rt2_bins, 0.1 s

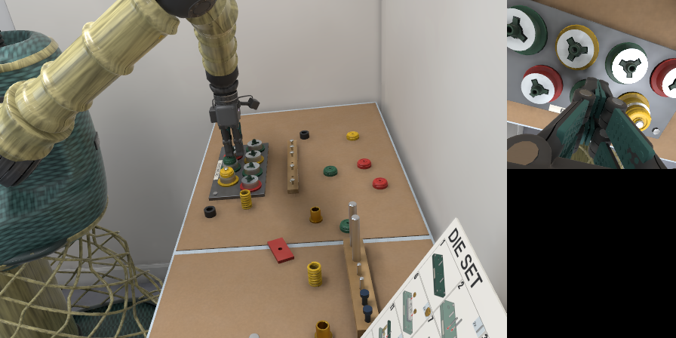R 547 14 68, -1 0 -100, -24 -97 0, 0. Base. Camera 448 -1187 676, 10 87 -49, 97 -19 -13

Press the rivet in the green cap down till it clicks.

0 138 124 132 128 128 128 255 128 128 128
